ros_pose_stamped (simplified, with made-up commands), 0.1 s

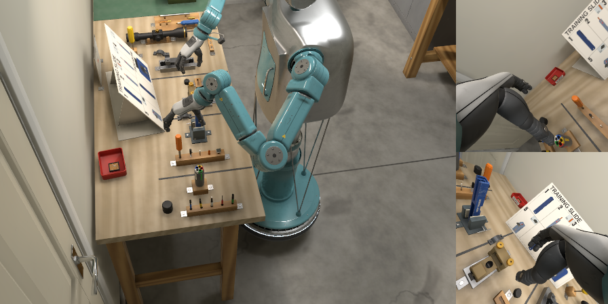R 394 -174 995, 0 0 -100, 94 35 0, 59, tips 15 10 125, 24 84 125, 6 84 125. L 456 258 1133, 0 0 -100, -100 0 0, 96, tips 15 12 123, 21 -106 124, 4 -106 125. Base. Camera 517 1360 2375, -12 -61 -78, -99 16 2
right_pose: {position: {x: 0.3943, y: -0.1736, z: 0.9951}, orientation: {x: -0.569, y: -0.823, z: 0.000, w: 0.001}}
right_gripper: {position: 0.0594}
right_thumb: {thumb_x: 0.0154, thumb_y: 0.0096, thumb_z: 0.1246}
right_index: {index_x: 0.0240, index_y: 0.0839, index_z: 0.1253}
right_middle: {middle_x: 0.0064, middle_y: 0.0841, middle_z: 0.1253}
left_pose: {position: {x: 0.4561, y: 0.2578, z: 1.1329}, orientation: {x: 0.707, y: -0.707, z: 0.000, w: 0.000}}
left_gripper: {position: 0.0960}
left_thumb: {thumb_x: 0.0151, thumb_y: 0.0120, thumb_z: 0.1231}
left_index: {index_x: 0.0212, index_y: -0.1056, index_z: 0.1243}
left_middle: {middle_x: 0.0041, middle_y: -0.1062, middle_z: 0.1253}
base: {forward: 0.0000, left: 0.0000, turn_left: 0.000}

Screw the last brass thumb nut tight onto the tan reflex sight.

right_pose: {position: {x: 0.3930, y: -0.1858, z: 1.0262}, orientation: {x: -0.729, y: -0.684, z: 0.000, w: 0.001}}
right_thumb: {thumb_x: 0.0156, thumb_y: 0.0091, thumb_z: 0.1246}
right_index: {index_x: 0.0239, index_y: 0.0840, index_z: 0.1253}
left_pose: {position: {x: 0.4564, y: 0.2579, z: 1.1328}, orientation: {x: 0.707, y: -0.707, z: 0.000, w: 0.000}}
base: {forward: -0.0001, left: 0.0001, turn_left: 0.000}
